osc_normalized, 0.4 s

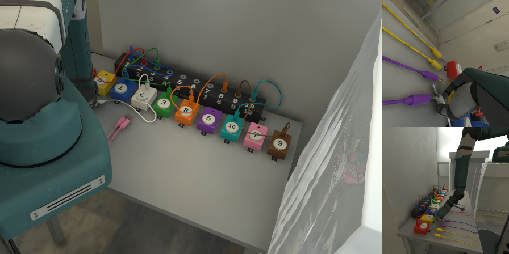R 348 447 734, 40 1 -92, 10 99 6, 3, tips 13 33 123, 16 59 124, 7 44 70. Base. Camera -12 -411 1653, 46 48 -75, 79 -60 9

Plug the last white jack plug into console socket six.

[0.017, -0.006, 0.000, 0.158, 0.479, -0.571, 0.96, -0.001, -0.016, 0.003, -0.001, 0.006, 0.005, 0.000, 0.001, -0.010, 0.000, 0.000, 0.000]
